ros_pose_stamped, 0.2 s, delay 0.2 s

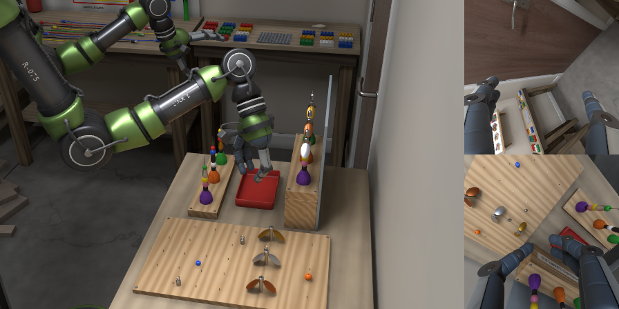R 549 -292 163, -1 7 -100, -17 98 7, 24, tips 0 -21 145, 12 20 146, -12 21 146. L 642 221 226, 83 0 -56, -56 0 -83, 126, tips 0 75 145, 12 -74 147, -12 -74 147. Base. Camera 126 -1176 826, 33 78 -53, 92 -40 -1
right_pose: {position: {x: 0.5490, y: -0.2923, z: 0.1633}, orientation: {x: 0.083, y: -0.996, z: -0.034, w: 0.003}}
right_gripper: {position: 0.0245}
right_thumb: {thumb_x: 0.0000, thumb_y: -0.0214, thumb_z: 0.1453}
right_index: {index_x: 0.0115, index_y: 0.0196, index_z: 0.1461}
right_middle: {middle_x: -0.0115, middle_y: 0.0207, middle_z: 0.1464}
left_pose: {position: {x: 0.6415, y: 0.2209, z: 0.2264}, orientation: {x: -0.624, y: 0.626, z: -0.331, w: 0.330}}
left_gripper: {position: 0.1261}
left_thumb: {thumb_x: 0.0000, thumb_y: 0.0752, thumb_z: 0.1454}
left_index: {index_x: 0.0115, index_y: -0.0741, index_z: 0.1465}
left_middle: {middle_x: -0.0115, middle_y: -0.0741, middle_z: 0.1465}
base: {forward: 0.0000, left: 0.0000, turn_left: 0.000}

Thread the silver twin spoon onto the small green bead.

right_pose: {position: {x: 0.5339, y: -0.3923, z: 0.1165}, orientation: {x: -0.060, y: -0.998, z: -0.036, w: -0.001}}
right_gripper: {position: 0.0168}
right_thumb: {thumb_x: 0.0000, thumb_y: -0.0170, thumb_z: 0.1445}
right_index: {index_x: 0.0115, index_y: 0.0171, index_z: 0.1461}
right_middle: {middle_x: -0.0115, middle_y: 0.0170, middle_z: 0.1465}
left_pose: {position: {x: 0.6417, y: 0.2209, z: 0.2263}, orientation: {x: -0.625, y: 0.626, z: -0.331, w: 0.330}}
base: {forward: 0.0000, left: 0.0001, turn_left: 0.000}
